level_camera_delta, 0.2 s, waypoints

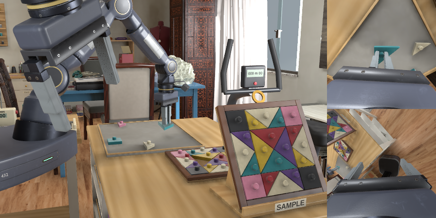R -104 72 464, 19 92 34, -41 39 -82, 110. L 9 317 1377, 0 100 1, -57 0 -82, 14. Base. Camera 1197, 0 19 98, 100 1 0

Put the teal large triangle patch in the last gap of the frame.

R500500500500500500500 L521500446500500500498 B500500500
